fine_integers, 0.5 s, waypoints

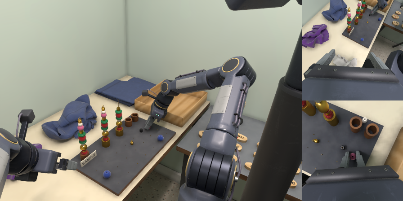R 402 -559 814, 40 15 -90, 34 -94 0, 20. L 441 -32 1028, 18 -63 -76, -96 -27 0, 110. Camera 35 284 1489, 33 -80 -51, -91 -40 3
40156,-55904,81433,-29472,-5160,-6579,2021,44118,-3216,102771,20781,-15698,7710,11000

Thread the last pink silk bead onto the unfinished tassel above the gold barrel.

40760,-55165,85820,-29484,-5166,-6588,1532,44127,-3214,102776,20781,-15698,7710,11000
